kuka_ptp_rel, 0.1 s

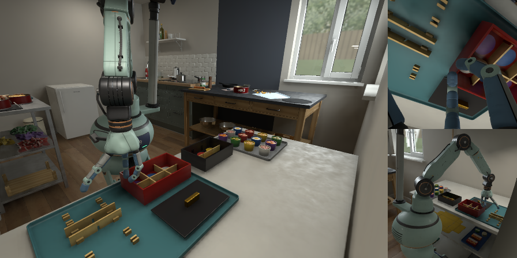R joints 30 31 104 5 37 -124, 408 -254 876, 0 -3 -100, -1 100 -3, 79, tips 0 -111 126, 13 8 147, -13 8 147. Torso joints 263. Base. Camera 882 -470 1194, -64 69 -33, 73 68 0

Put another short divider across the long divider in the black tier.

PTP_REL {A1 2.18, A2 2.04, A3 -3.05, A4 0.96, A5 1.31, A6 -2.82}
